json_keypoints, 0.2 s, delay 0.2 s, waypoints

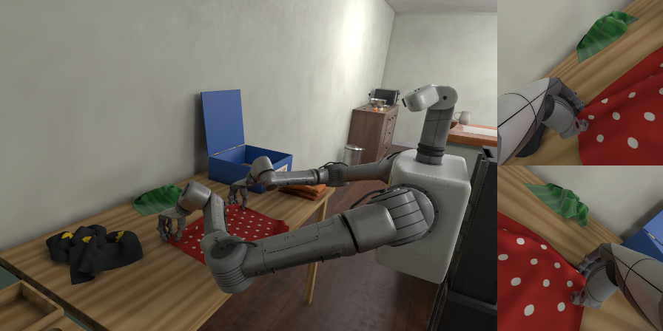R 742 -197 797, -1 0 -100, 99 -14 -1, 35, tips 14 25 135, 25 76 136, 6 76 135, -12 76 132. L 786 173 796, 1 0 -100, -100 5 -1, 11, tips 17 -38 133, 25 -64 135, 7 -65 135, -11 -62 131. Base. Camera 62 974 1426, 46 -84 -31, -86 -50 7
{"right": {"points": [743.9, -197.1, 917.3, 715.3, -193.0, 797.7, 769.3, -200.6, 797.0], "thumb": [14.4, 25.4, 134.5], "index": [24.8, 76.4, 135.6], "middle": [6.4, 75.8, 135.1], "ring": [-11.5, 76.1, 131.5]}, "left": {"points": [785.2, 172.7, 915.8, 771.0, 174.0, 795.7, 801.6, 172.5, 796.0], "thumb": [16.5, -37.8, 133.5], "index": [24.5, -63.8, 134.7], "middle": [6.5, -65.4, 134.6], "ring": [-11.3, -61.6, 131.5]}, "base": [0.0, 0.0, 0.000]}

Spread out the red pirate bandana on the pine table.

{"right": {"points": [746.2, -197.7, 916.7, 723.4, -194.6, 797.0, 765.7, -200.1, 796.4], "thumb": [15.6, 32.6, 134.5], "index": [24.9, 69.7, 135.6], "middle": [6.4, 71.8, 135.1], "ring": [-11.5, 71.1, 131.5]}, "left": {"points": [786.0, 172.7, 914.5, 776.4, 173.9, 794.5, 796.4, 172.9, 794.5], "thumb": [20.3, -70.7, 117.7], "index": [21.8, -45.5, 126.7], "middle": [6.0, -54.8, 130.5], "ring": [-11.3, -60.2, 131.5]}, "base": [-0.5, -0.5, 0.000]}
